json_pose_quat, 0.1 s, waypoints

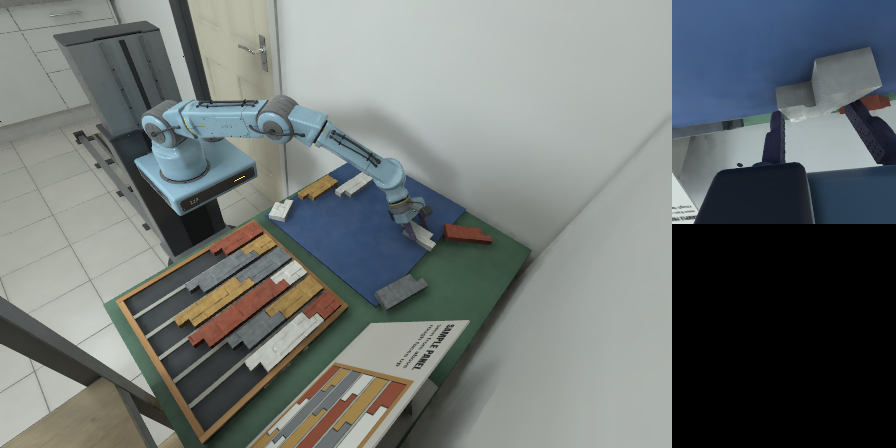R 814 314 33, 65 2 -76, -3 100 -1, 60. Camera 1012 -289 700, -43 52 -74, 72 69 7
{"arm": {"position": [0.814, 0.314, 0.033], "rotation": [0.344, -0.016, 0.939, 0.003], "gripper": 0.060}}

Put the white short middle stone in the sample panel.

{"arm": {"gripper": 0.043}}
